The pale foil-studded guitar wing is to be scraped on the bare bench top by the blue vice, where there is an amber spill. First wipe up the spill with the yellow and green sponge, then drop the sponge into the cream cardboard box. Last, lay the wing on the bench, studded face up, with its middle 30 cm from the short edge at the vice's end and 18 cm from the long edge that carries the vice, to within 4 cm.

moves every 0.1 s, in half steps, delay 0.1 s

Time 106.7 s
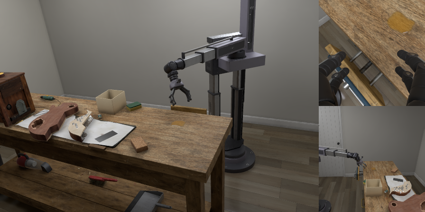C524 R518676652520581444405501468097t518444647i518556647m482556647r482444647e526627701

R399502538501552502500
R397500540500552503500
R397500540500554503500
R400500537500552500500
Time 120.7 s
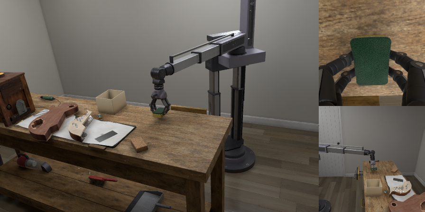C524 R483679628494599488411500545054t518465647i518534647m482534647r482466647e505618651

R423480560467500517500
R421476561467500517500
R421472561466500518500
R421466561466500518500
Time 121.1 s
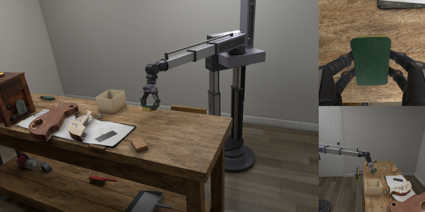C524 R466675640483592465411500545054t518465647i518534647m482534647r482466647e497618674

R423462560467500517500
R421458559467500517500
R423454557467500517500
R423450557467500517500
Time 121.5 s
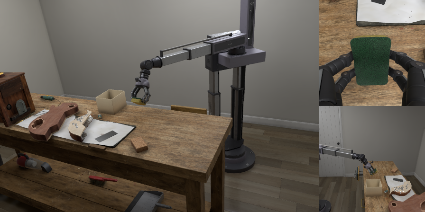C524 R449666652472578444411500545054t518465647i518534647m482534647r482466647e488618697

R426448555469500516500
R426448555469500516500
R423446557469500516500
R421452556475500513500
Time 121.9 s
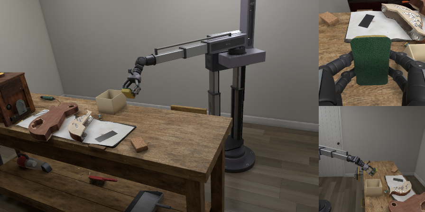C524 R433655663464560428411500545054t518465647i518534647m482534647r482466647e478618717

R419460556478500511500
R416474555487500506500
R411486559493500504500
R410502558500500500500
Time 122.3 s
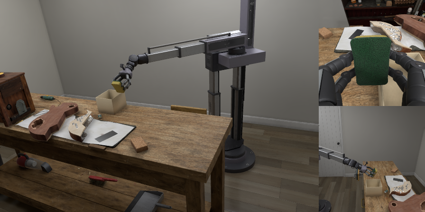C524 R415648675461548421410500545054t518465647i518534647m482534647r482466647e465618731

R417516554507500496500
R439534539518500493500
R464548523524502488500
R484546509525502487500
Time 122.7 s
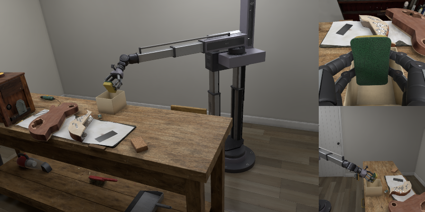C524 R400652685463555425410500544054t518465647i518534647m482534647r482466647e448618739

R493538504522500489500
R496528501516500491500
R498520501512500495500
R500510500
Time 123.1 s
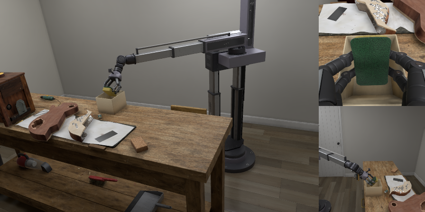C524 R398660686467568434411500545054t518465647i518534647m482534647r482466647e442618735

hold
hold
Rt500502500i500498500m500498500r500502500
Rt500497500i500503500m500504500r500497500
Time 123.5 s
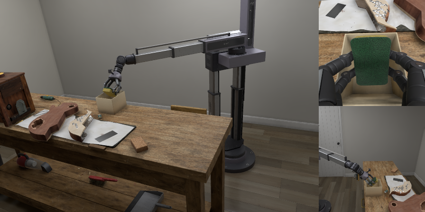C524 R398661686468569435411500545054t518465647i518534647m482534647r482465647e442618734

Rt500491500i500510500m500510500r500490500
Rt500490499i500511499m500511499r500490499
Ri500509499m500509499r500491499
Ri500504500m500504500r500496500
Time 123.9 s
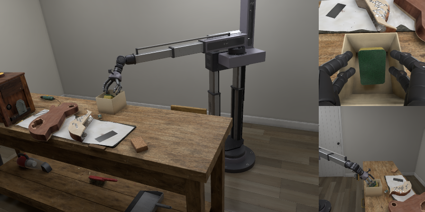C524 R398661686467569435411500545073t518455647i518544647m482544647r482456646e442618734

Ri500501500m500501500
hold
hold
hold
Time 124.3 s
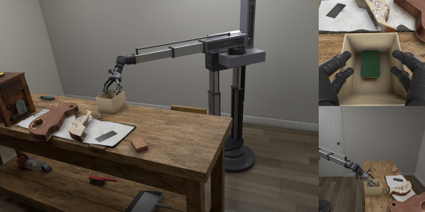C524 R398661686467569435411500545077t518453646i518547647m482546647r482453647e442618734

R496490485493504501500t500495500i500505500m500506500r500495500
R487478469485510504500t500489500i500511500m500511500r500489500
R480466451478514508500t500487500i500516500m500516500r500484500
R476456437474518509500t500483500i500517500m500517500r500483500
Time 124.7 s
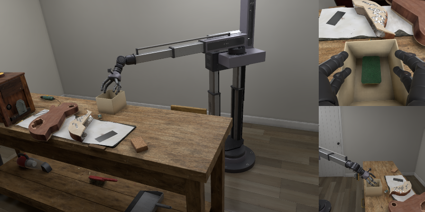C524 R396657682463564433413501549093t518446647i518554647m482554647r482446647e442618733

R472452427470522507500t500485501i500517500m500517500r500483500
R468450422468526506500t500489500
R467450418468528506500t500495500
R466454416471528503500t500497500i500501500m500501500r500499500
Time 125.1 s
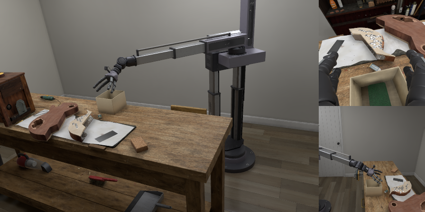C524 R390647666449547428422509562126t518428647i518574647m482574647r482426647e444618722

R465460412472528500500t500499500
R465466409472528498500
R464470408472530495500
R466476413476528494500
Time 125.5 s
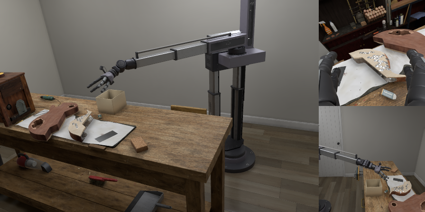C524 R382639647435534432436524573126t518426647i518574647m482574647r482426647e445618703

R471484425479524494500
R477490438484520493500
R483494455486514493500
R488498471490508495500
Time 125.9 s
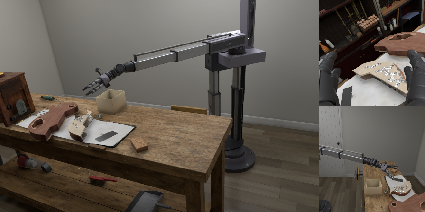C524 R376636633426529439450537578126t518426647i518574647m482574647r482426647e443618684

R494498487496504498500
hold
hold
hold
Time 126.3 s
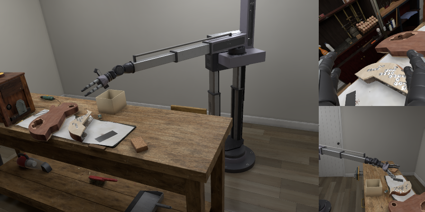C524 R375635630425528441453540579126t518426647i518574647m482574647r482426647e443618679

hold
hold
R500504500
R500514500e500514500
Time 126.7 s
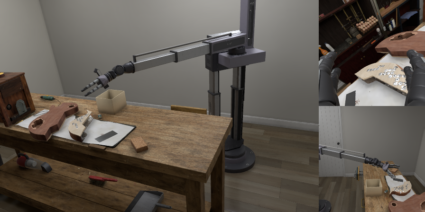C524 R375635630425528441453540579126t518426647i518574647m482574647r482426647e443618680

R500530500e500530500
R500544500e500540500
R500554500e497546500
R500560500e497546500
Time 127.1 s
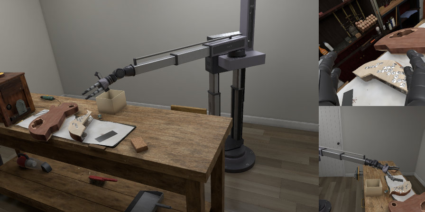C524 R375642630425528441453540579126t518426647i518574647m482574647r482426647e443624680

R500558500e497546500
R498552501e499546498
R500550500e500544500
R500550500e500544500
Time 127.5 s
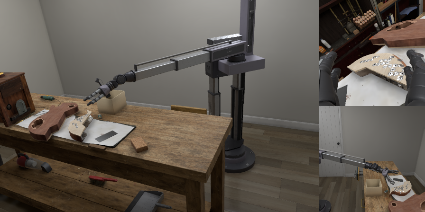C524 R375653630425530441453540579126t518426647i518574647m482574647r482426647e442634679

R500550500e500546500
R500550500e500546500
R500544500e500544500
R500534500e501540502
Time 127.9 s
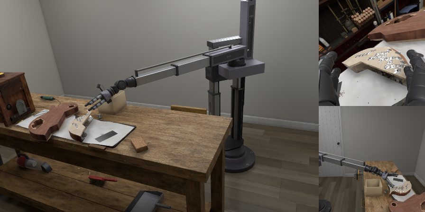C524 R375663630425529441453540579126t518426647i518574647m482574647r482426647e442644679

R500518500e501522502
hold
hold
Rm500503498
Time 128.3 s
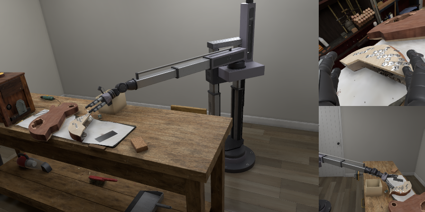C524 R375666630424527441452539579126t518426647i518574647m482572648r482426647e443649680

R501504492
R504504481497498497500m500504498
R505504469
R509504464497496497500
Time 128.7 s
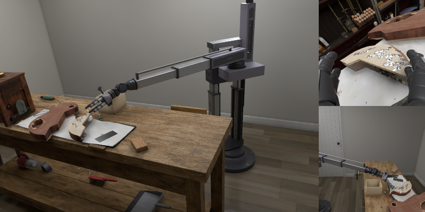C524 R375665628424527441452538579126t518426647i518574647m482576645r482426647e443649679

R509506461
R512506461496496495500m500497502
R513504460m500495502
R514504464493496495500m500494503
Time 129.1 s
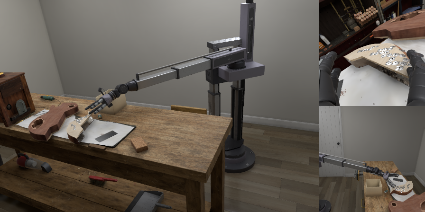C524 R378666622425528440450537579126t518426647i518574647m482580644r482426647e444649673

R510504471m500493503
R506504482m500493503
Rm500493503
hold
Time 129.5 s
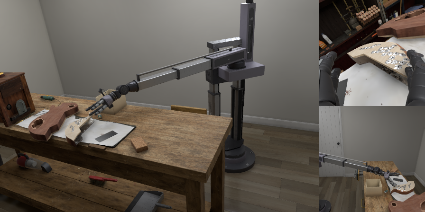C524 R379666618426527439450538578126t518426647i518574647m482576646r482426647e445649670

Rm500494502
hold
R504504492496498495500m500496501
R512504480
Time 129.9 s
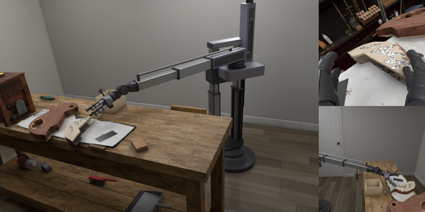C524 R379666618426528438450538578126t518426647i518574647m482572647r482426647e445649670

R523504468497496497500m500499500
R532504463497494497500
R536502465m500501500
R538502468496496495500
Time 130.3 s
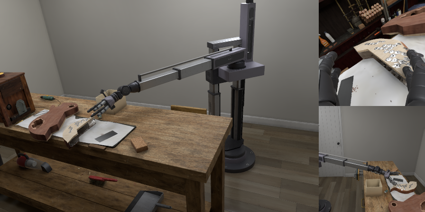C524 R384666613428528437448538576126t518426647i518574647m482572647r482426647e448649667

R541504471497496497500
R542504475497496497500
R544504481496496495500
R548504486496496495500m500501500
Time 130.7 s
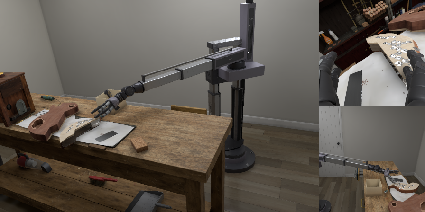C524 R392666608429527435446538575126t518426647i518574647m482572647r482426647e455649663

R549504490m500502499
R547504494497498497500
R547504500497498497500m500503499
R546504505497498497500m500503499
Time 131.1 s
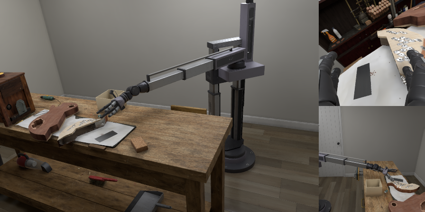C524 R402666607431527433445539574126t518426647i518574647m482572647r482426647e463649663

R542502506m500503499
R534504506
R524504503500498497500m500503498
R513504502m500504498
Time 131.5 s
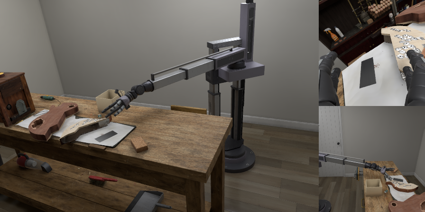C524 R409666608431527433444539573126t518426647i518574647m482573647r482426647e471649665

hold
hold
R502502499
R502494499m500505498e502492499
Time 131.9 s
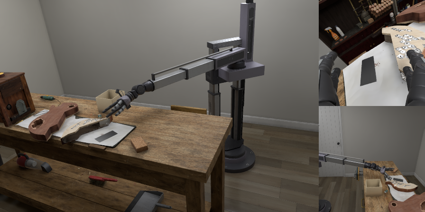C524 R410666608432527432443539573126t518426647i518574647m482573647r482426647e472649665

R502480499e503478500
R503468500e503466500
R503466500499500498500m500499501e502466499
R502474499m500497501e502476499
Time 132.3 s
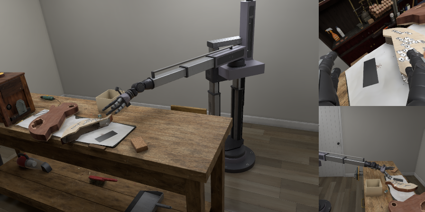C524 R410661608432528432444540573126t518426647i518574647m482577645r482426647e472645666

hold
hold
hold
hold
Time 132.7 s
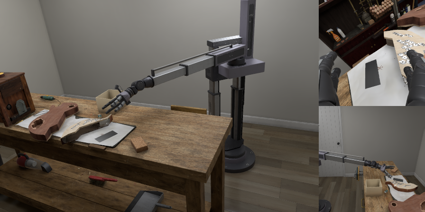C524 R410659608432528432444540572126t518426647i518574647m482574646r482426647e472642665

R492510506508502501500t500502500i500498500m500497500r500502500
R485520513517504501500t500508500i500492500m500492500r500508500
R476532521524508501500t500511500i500489500m500488500r500511500
R472540526531510500500t500510499i500489499m500488500r500511499
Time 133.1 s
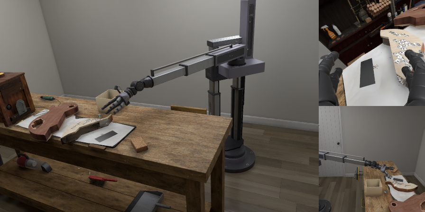C524 R408662610431532436445534576120t518432647i518568647m482567647r482432647e471642665

R468544530536510499500t500508499i500490499m500488500r500510499
R466544528537512497500t500506500i500496500m500495500r500504500
R467542526537512497500t500506500i500495500m500496500r500505500
R471538522533512496500t500500501i500495501m500496501r500505501
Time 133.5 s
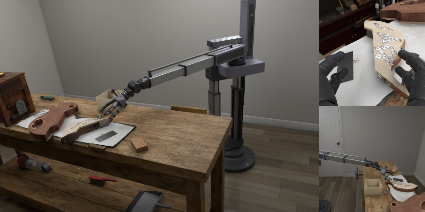C524 R401671616427548452452513587099t518443647i518558647m482556647r482442647e467642662

R479538518528510490500t500504501i500482500m500483500r500518500
R486538512522508486500t500501500i500498500m500499500r500502500
R494536505516504484500t500504500i500496500m500497500r500504500
R497534503511500483500t500501499i500507499m500508499r500493499
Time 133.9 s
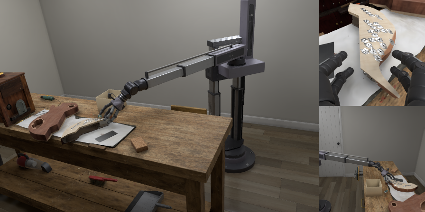C524 R397679620428561466458500591086t518446647i518548647m482548647r482452647e462642657

R498528501507500484500
R499520498505500488500
Ri500502500m500502500r500498500
R500504500
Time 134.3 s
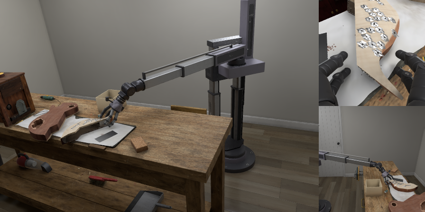C524 R397684620435569470458499591090t518447646i518553646m482553646r482447646e457642654

hold
hold
Rt500504500i500497500m500497500r500504500
Rt500506500i500494500m500495500r500506500
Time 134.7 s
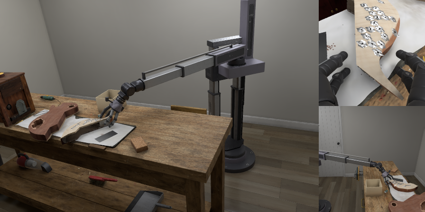C524 R397685620435570470458500591090t518447646i518553646m482554646r482447646e457642654

Rm500495500
Rt500502500i500494500m500495500r500506500
Ri500494500m500495500r500506500
Rt500501500i500495500m500495500r500506500
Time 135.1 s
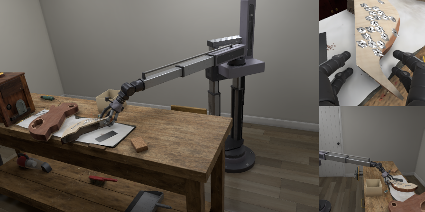C524 R397685620435570470458500591078t518452646i518547646m482548646r482454646e457642654

Rt500503500i500495500m500495500r500505500
Rt500503500i500495500m500495500r500505500
Rt500504500i500495500m500495500r500505500
Rt500505500i500495500m500495500r500505500
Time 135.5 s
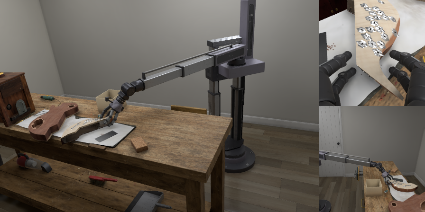C524 R397685620435570470458500591069t518455646i518540646m482542646r482460646e457642654

Rt500505500i500495500m500495500r500505500
Rt500505500i500495500m500495500r500505500
Rt500505500i500495500m500495500r500505500
Rt500505500i500495500m500495500r500505500
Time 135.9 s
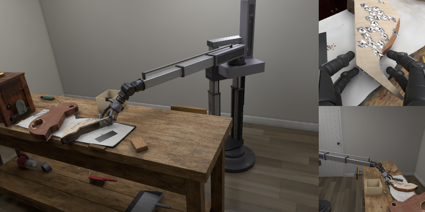C524 R397685620435570470458500591057t518461646i518535646m482536646r482466646e457642654

Rt500505500i500495500m500495500r500505500
Rt500505500i500495500m500495500r500505500
Rt500505500i500495500m500495500r500505500
Rt500505500i500500501m500495500r500505500
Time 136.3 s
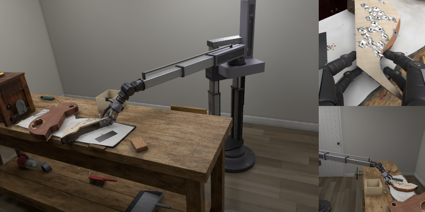C524 R397685620435570470458500591046t518468646i518529646m482530646r482471646e457642654

Rt500505500i500501500m500495500r500499500
Rt500505500m500499500r500499500
Rt500501500i500498500r500501500
Rt500508497i500485496m500487496r500516496
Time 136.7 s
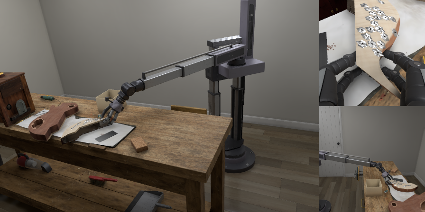C524 R397685620435570470457500590041t518473647i518530647m482527646r482471647e457642654

Rt500517494i500472491m500473491r500527491
Rt500518494i500472490m500476492r500525491
Rt500518494i500471490r500525491
Rt500519493i500469488m500479492r500527489
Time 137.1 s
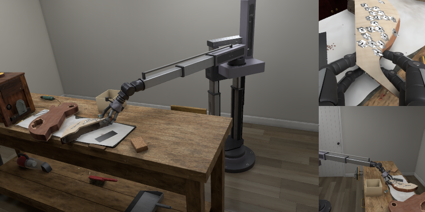C524 R397684620435570470457499590037t518475646i518528646m482520645r482475646e457642654

Rt500520493i500468488m500478492r500529489
Rt500521492i500467487m500477491r500530488
Ri500466486m500476490r500531487
R499500498t501522491i500464485m500475489r500532486
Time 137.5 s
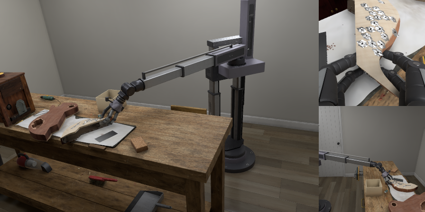C524 R397684620435570470457499591037t518475646i518528646m482520645r482475646e457642654

R499490498e500490500
R499474498e500474500
R500456500e503460500
R501442502e505454503
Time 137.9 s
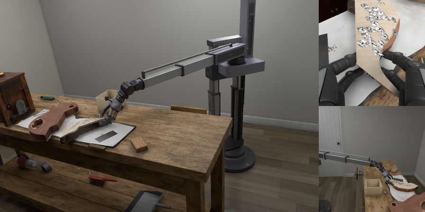C524 R397682620435570470458499591036t518475646i518527646m482520645r482475646e457640654

R503442500e508454504
R501450502e504454502
R501466502e501468502
hold
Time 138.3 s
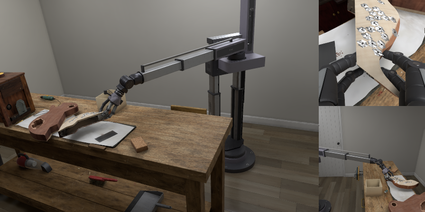C524 R397672620435570470458500591036t518475646i518527646m482520645r482475646e457630654

R502496499498500504500
hold
hold
hold
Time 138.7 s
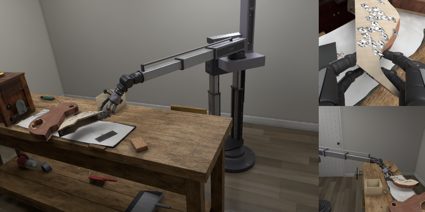C524 R397671620435570470458500591036t518475646i518527646m482520645r482475646e457628654

R517496499
R537496497498502504500
R558496498
R571496498500504503500
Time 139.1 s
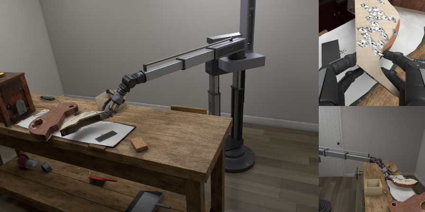C524 R402671620434569470458499591036t518475646i518527646m482520645r482475646e461628654

R586494496
R600494491498504501500
R607494493498504501500m500476490
R607496493500504503500
